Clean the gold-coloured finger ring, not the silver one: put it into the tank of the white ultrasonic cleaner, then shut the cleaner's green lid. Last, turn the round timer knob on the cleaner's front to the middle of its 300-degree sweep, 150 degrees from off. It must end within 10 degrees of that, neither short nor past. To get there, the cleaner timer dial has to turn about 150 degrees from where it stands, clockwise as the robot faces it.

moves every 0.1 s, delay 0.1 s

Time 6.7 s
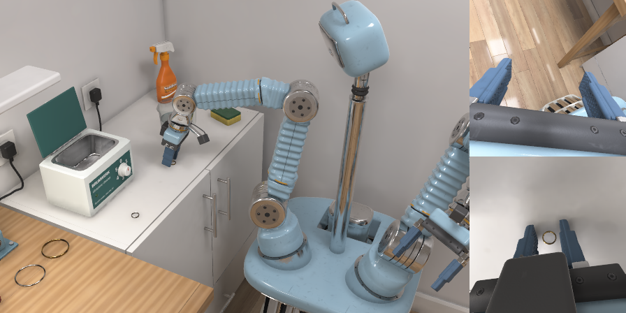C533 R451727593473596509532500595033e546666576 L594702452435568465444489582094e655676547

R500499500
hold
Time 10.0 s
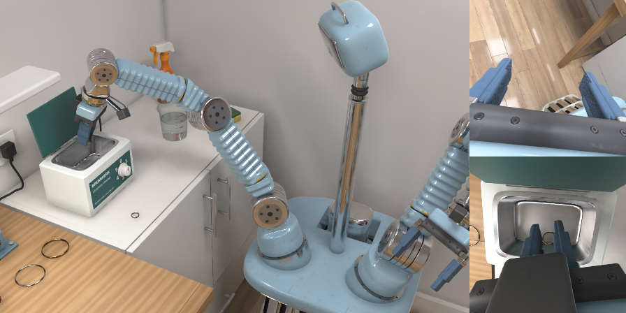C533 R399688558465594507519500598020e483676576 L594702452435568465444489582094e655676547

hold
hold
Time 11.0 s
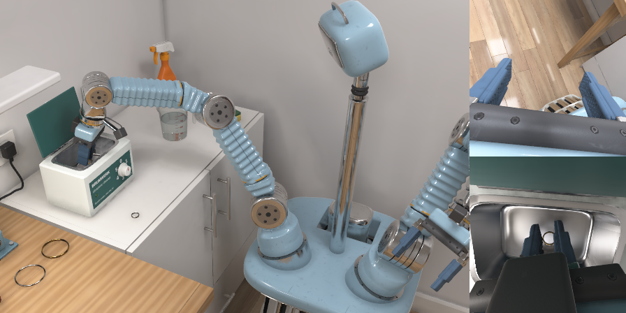C533 R397705559471595506518500598020e487674578 L594702452435568465444489582094e655676547

R501506500
R501501501500500500500
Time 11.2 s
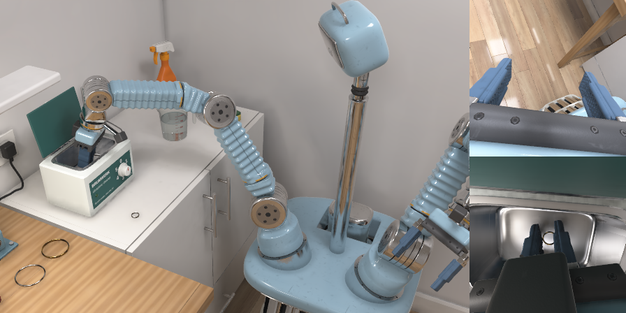C533 R397708559471596505518500598025e488674579 L594702452435568465444489582094e655676547

hold
hold
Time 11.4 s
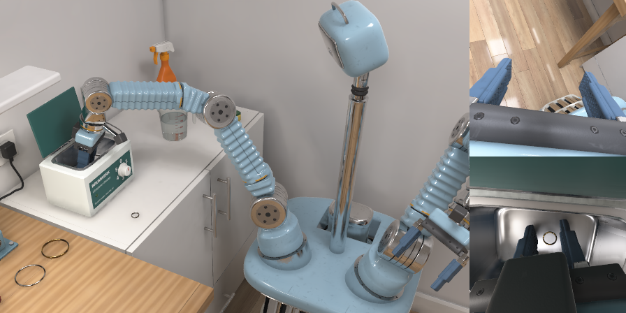C533 R397709559472596505518500598034e488674579 L594702452435568465444489582094e655676547

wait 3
R501498500
hold
R501497500
hold
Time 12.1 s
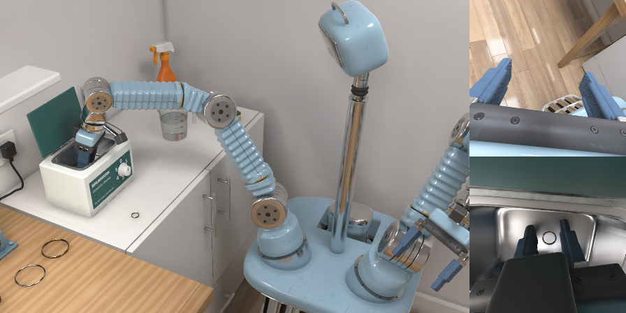C533 R397709559471596505518500598034e488674579 L594702452435568465444489582094e655676547

R501498500
hold
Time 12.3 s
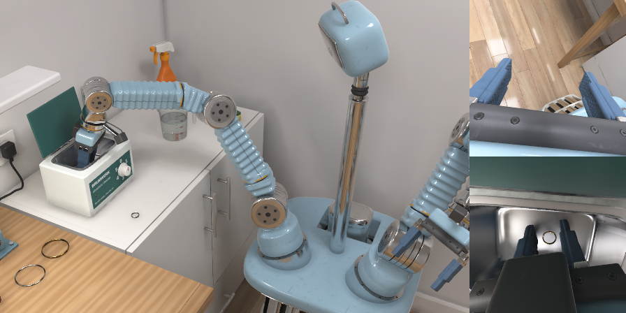C533 R397708559471596505518500598034e488674579 L594702452435568465444489582094e655676547

R501496500
R501484499501500502500
R501469497502501505500
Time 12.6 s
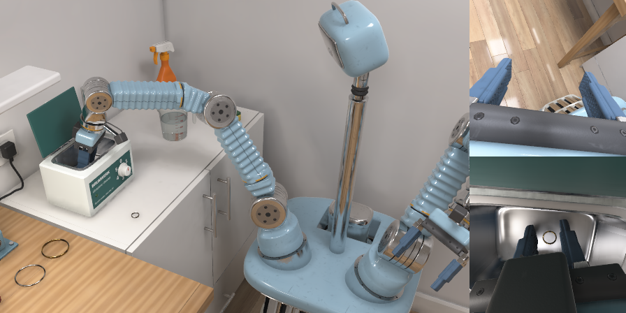C533 R397708559471596505518500598034e488674579 L594702452435568465444489582094e655676547

R500453496503503510500
R496442498504505514504
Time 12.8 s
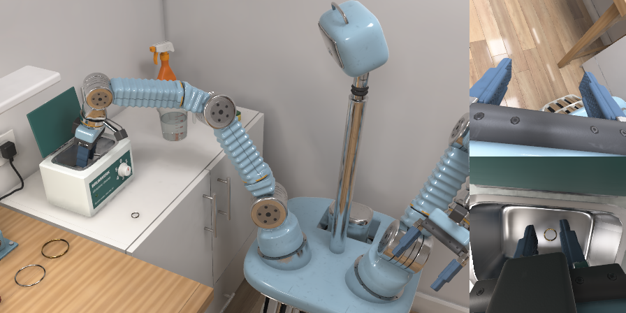C533 R397703559469595507519499598034e488674578 L594702452435568465444489582094e655676547

R489437503506506520500
R482437508508508524500
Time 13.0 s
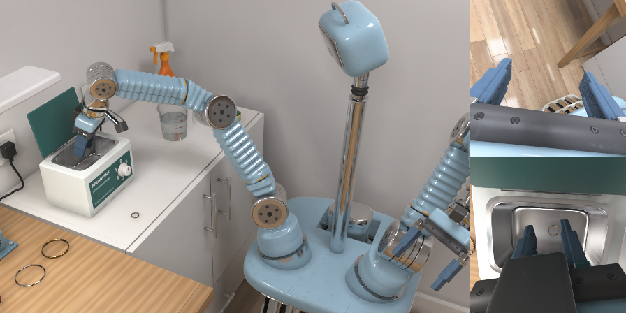C533 R397692558461591510522499598038e487674577 L594702452435568465444489582094e655676547

R479438511509509528500
R477439512509509529504
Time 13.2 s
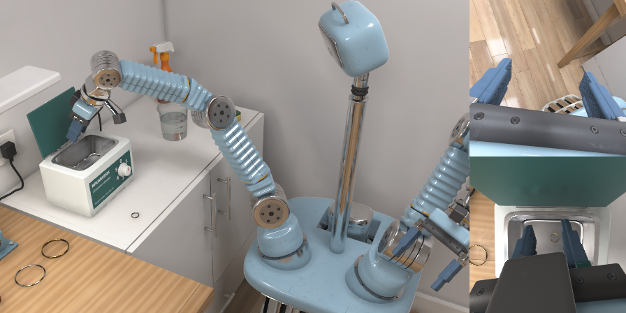C533 R394680559448584517527498596038e486674575 L594702452435568465444489582094e655676547

R476444513509508528500
R475454513509507525500
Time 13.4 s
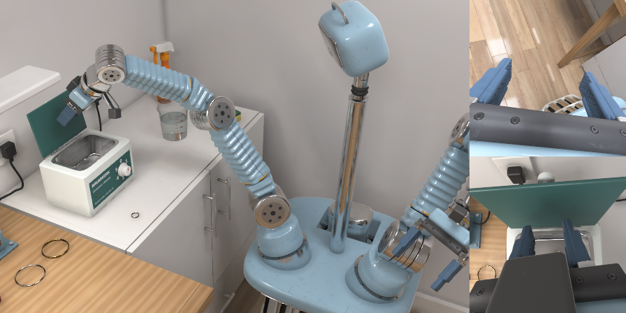C533 R389668562434571525533498594042e486674574 L594702452435568465444489582094e655676547

R471472515507506521500
R468488517505505516500e491505504
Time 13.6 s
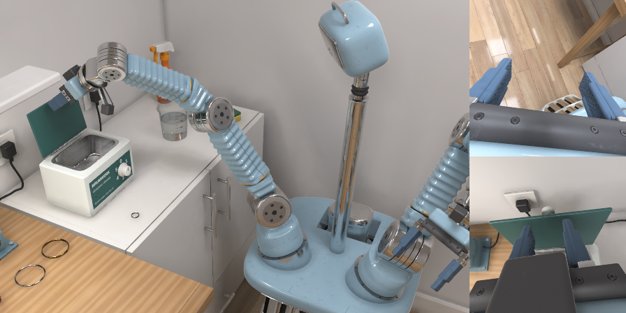C533 R384659564425558532538498592042e485675572 L594702452435568465444489582094e655676547

R469503516503503510500
R475510513
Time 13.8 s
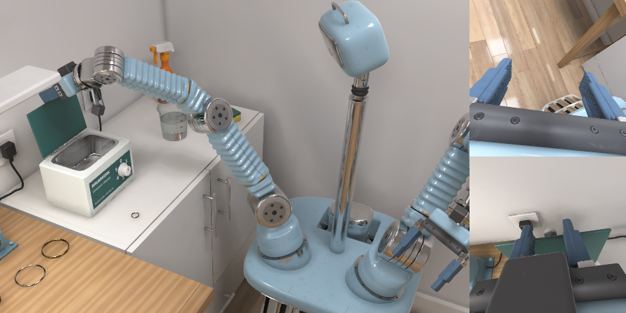C533 R378657567420548537542500591042e483676572 L594702451435568465444489582094e655676547

R487507507501500502500
R496502503
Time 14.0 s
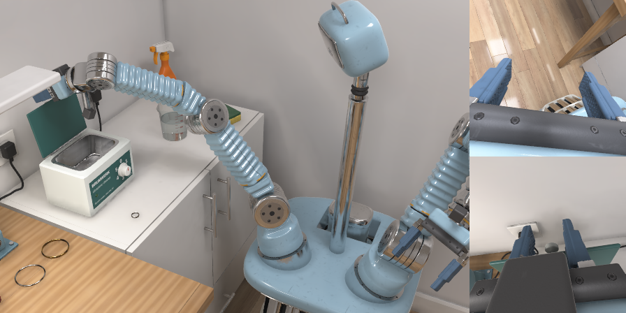C533 R373659570419545538543500590042e481677573 L594702452435568465444489582094e655676547

hold
hold
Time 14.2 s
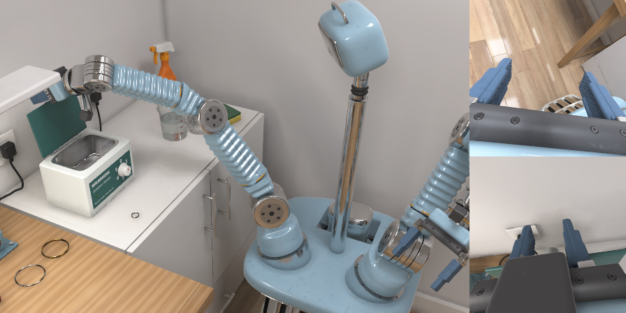C533 R371660571419544538543500590042e481677574 L594702452435568465444489582094e655676547

hold
R501502500500500500497
R504505499
